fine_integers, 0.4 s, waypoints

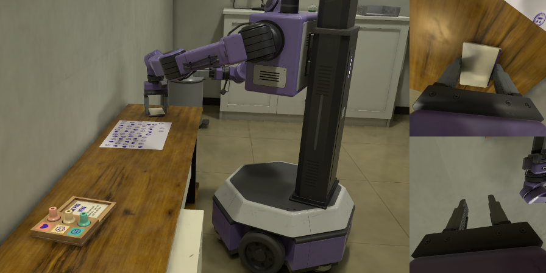R 533 -257 144, 89 45 0, -45 89 0, 44. L 580 2 15, 0 0 -100, 75 66 0, 66. Base. Camera -344 1401 502, 42 -84 -34, -89 -45 3
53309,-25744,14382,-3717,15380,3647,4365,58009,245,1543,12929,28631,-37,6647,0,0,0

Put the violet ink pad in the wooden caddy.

53306,-25731,14389,-3717,15381,3647,4365,51974,15030,3986,9826,29870,2,6059,-2,0,2
